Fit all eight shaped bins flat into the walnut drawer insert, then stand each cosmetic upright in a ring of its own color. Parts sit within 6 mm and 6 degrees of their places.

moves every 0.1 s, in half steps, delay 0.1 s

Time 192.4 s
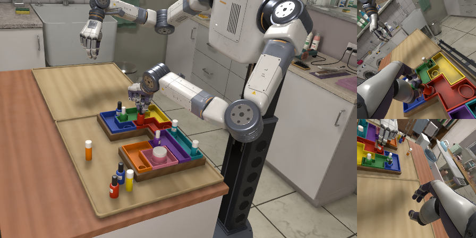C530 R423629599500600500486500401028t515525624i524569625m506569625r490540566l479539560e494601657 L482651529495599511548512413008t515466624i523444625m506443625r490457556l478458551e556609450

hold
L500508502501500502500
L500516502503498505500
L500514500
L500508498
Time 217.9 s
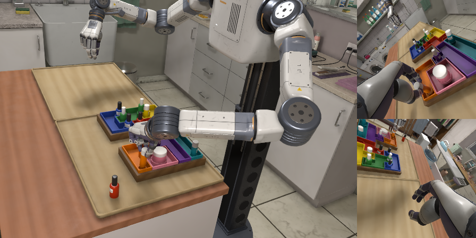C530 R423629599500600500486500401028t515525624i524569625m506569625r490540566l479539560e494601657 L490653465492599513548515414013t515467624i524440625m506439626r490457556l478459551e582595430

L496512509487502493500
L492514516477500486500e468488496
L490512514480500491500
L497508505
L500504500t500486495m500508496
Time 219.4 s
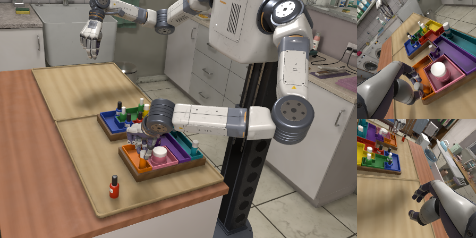C530 R423629599500600500486500401028t515525624i524569625m506569625r490540566l479539560e494601657 L489654467498600502548503412019t515471624i524437625m506436626r490457556l478459551e578594430

L460458440499498498500r500504503l501503503
L446474420499500498500r500501505l501502505
L442492413499500498500r500501504l501501503
L445508416499500498500r500500507l500500502
L451518425r500501505l500499503
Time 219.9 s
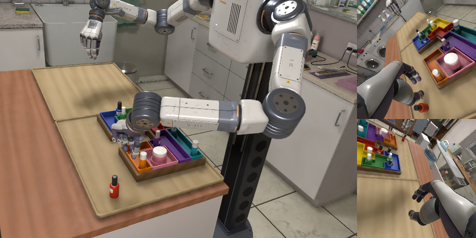C530 R423629599500600500486500401028t515525624i524569625m506569625r490540566l479539560e494601657 L479645451499600501549501413024t515473624i524434625m506433626r490459560l479461555e569590430

L469532453498500500500r500500504
L486542476l500499503
L496530491498500500500r500500501l500500502
L499510498
hold
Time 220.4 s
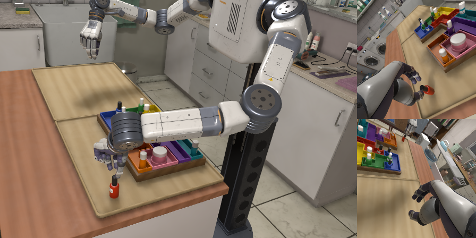C530 R423629599500600500486500401028t515525624i524569625m506569625r490540566l479539560e494601657 L472653439500600501549500413024t515473624i524434625m506433626r490460566l478460559e558591434

hold
Ll501501500
hold
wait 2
L500514498
L500528498
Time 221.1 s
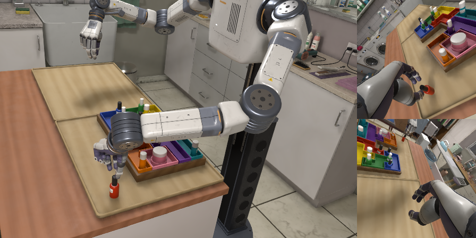C530 R423629599500600500486500401028t515525624i524569625m506569625r490540566l479539560e494601657 L471653439500600500549500413024t515473624i524434625m506433626r490460566l479461559e557591434

L500532500
L500530500
L500518500
hold
L500500500
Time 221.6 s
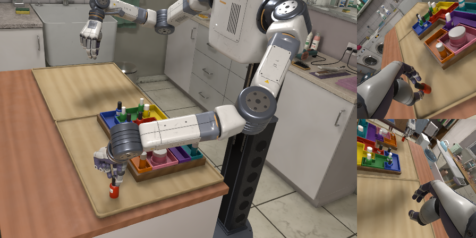C530 R423629599500600500486500401028t515525624i524569625m506569625r490540566l479539560e494601657 L472660439500600500549500413024t515473624i524434625m506433626r490460566l479461559e556594437

Le501494496
hold
hold
Lt500495500i499504500m500506499
hold
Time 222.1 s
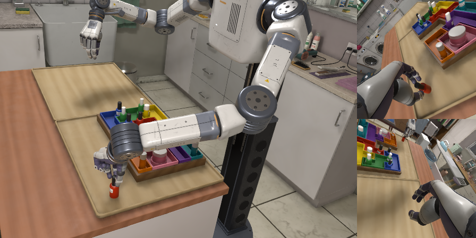C530 R423629599500600500486500401028t515525624i524569625m506569625r490540566l479539560e494601657 L472660439500600500549500413024t515473624i524434625m506433626r490460566l479461559e556593436

Lt500495500i500504500
Lt500496500i500504500m500504500
Lt500496500i500504500m500504500
Lt500496500i500504500m500504500
Lt500501500i500505500m500499500
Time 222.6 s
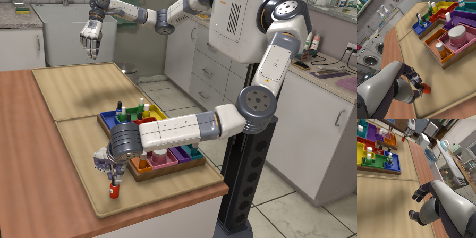C530 R423629599500600500486500401028t515525624i524569625m506569625r490540566l479539560e494601657 L472660439500600500549500413011t515467625i524440625m506440625r490460566l479461559e556593436

Lt500496499i500501500m500501500
Lt501490497i499502499m500504498r500500498l500499499
Lt501487496i499503498m500505498r500500497l501500497
L500496500t501491497m500504498
L500476500t501491497i499505498m500505498r500500497l501500497
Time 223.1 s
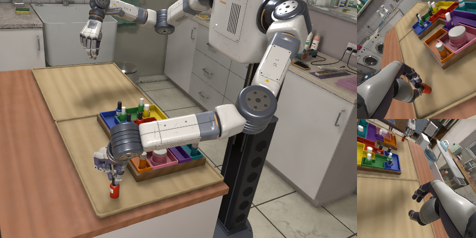C530 R423629599500600500486500401028t515525624i524569625m506569625r490540566l479539560e494601657 L472660439500600500549500413009t515465624i524441625m506441625r490460565l479461558e556593436

L498450500r500500497
L500424500l500500498
L503406505t501490497r500500497l500500498
L509406523500504500500t501489496i499505498l500500498
L518420544502512500500t501488496i499506498m499506497r500499497l500499498e522472479
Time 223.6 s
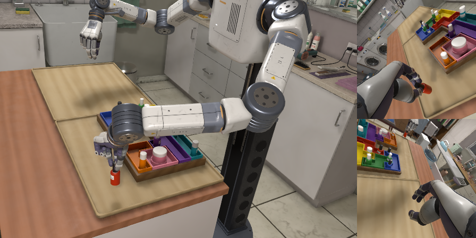C530 R423629599500600500486500401028t515525624i524569625m506569625r490540566l479539560e494601657 L472648439500600500549500413008t515465624i524441625m507441625r490460561l479461555e559588432

L527448571502518500500t501487496m499507497l500499498
L535476589504522501500r500499498
L540494601506526501500r500499498l500499499
L541500599504526501500l500499499
L540502601504524499500
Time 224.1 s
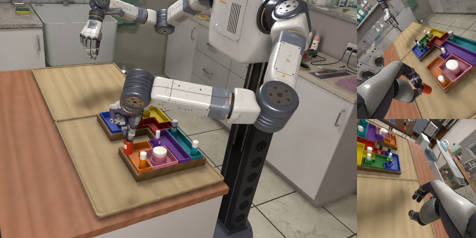C530 R423629599500600500486500401028t515525624i524569625m506569625r490540566l479539560e494601657 L479632459499600502533502406008t516464624i524441625m506441625r490459557l479459552e565586429

L538500601506524500500r499499499l500499499
L539500599506524500500
L538502601504526499500e489514510
L538502601504526499500e482514512
L538500601506526500500e479518517
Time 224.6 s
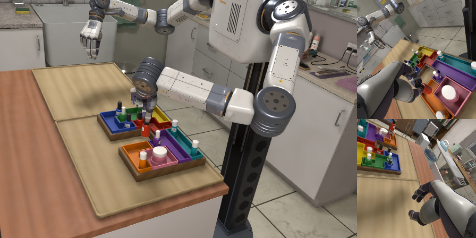C530 R423629599500600500486500401028t515525624i524569625m506569625r490540566l479539560e494601657 L490633486500600506510506401007t516464624i524442625m506441625r490458556l478458551e565591431

L540500601506524500500
L540500601504524499500
L537502598504524499500
L535506596504524499500
L533516587504522499500
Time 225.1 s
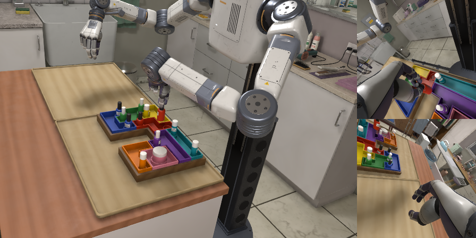C530 R423629599500600500486500401028t515525624i524569625m506569625r490540566l479539560e494601657 L501633514502600510487510401007t516464624i524442625m506441625r490458556l478458551e557597438

L530530576504520499500
L519548546502512500500
L509560521
L503562505502502500500
L500554500
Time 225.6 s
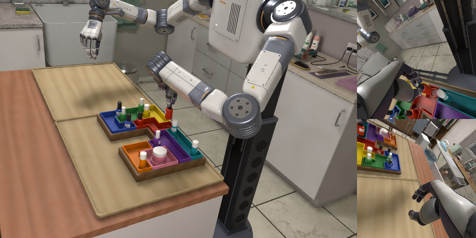C530 R423629599500600500486500401028t515525624i524569625m506569625r490540566l479539560e494601657 L507643530503599511473512404007t516464624i524442625m506441625r490458556l478458551e553604446

L498532500500500500500
L500510500t500489496i498507498r500499500
hold
hold
L500506498506500500500
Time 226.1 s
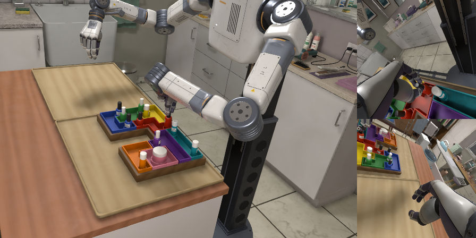C530 R423629599500600500486500401028t515525624i524569625m506569625r490540566l479539560e494601657 L507651530504599512473512405007t516464624i524442625m506442625r490457556l478458551e555607448

L499512496511500499500t499492498i499504498m500504498
L499510496
L499506498
L499506498i499504499
L500506500498500500500
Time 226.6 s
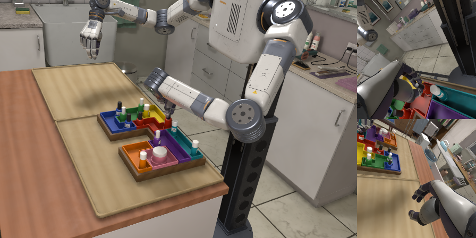C530 R423629599500600500486500401028t515525624i524569625m506569625r490540566l479539560e494601657 L507652530504599516473517405008t515464624i524442625m506441625r490457556l478458551e557608448

L504510509487500503500
L506512518478500507500
L504510516482500506500
L500506506t500490497i499505498m500506498
L500504500
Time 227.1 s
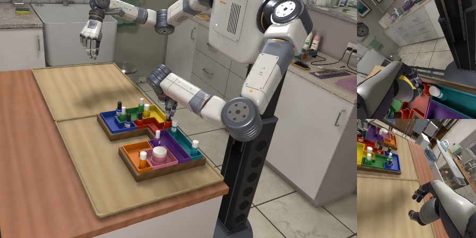C530 R423629599500600500486500401028t515525624i524569625m506569625r490540566l479539560e494601657 L508655532501600505473505404008t515464624i524442625m506441625r490457556l478458551e554608449

hold
hold
hold
Lt500492498i499504499m500504498
L500498500t500497499i500501499m500501499
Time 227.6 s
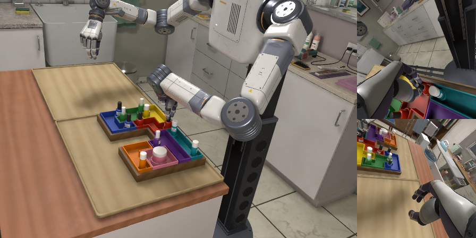C530 R423629599500600500486500401028t515525624i524569625m506569625r490540566l479539560e494601657 L508656532501600505473505404007t515464624i524442625m506442625r490457556l478458551e554608449

L500494500t500501500i500499500m500499500
L500490500t500503500i500497500m500497500
L500474500t500505500i500495500m500495500
L501454496t500518500i501482500m500483500r500500503l500502504
L512440478t500524500i500476501m500476500r500501504l500501503e504470470
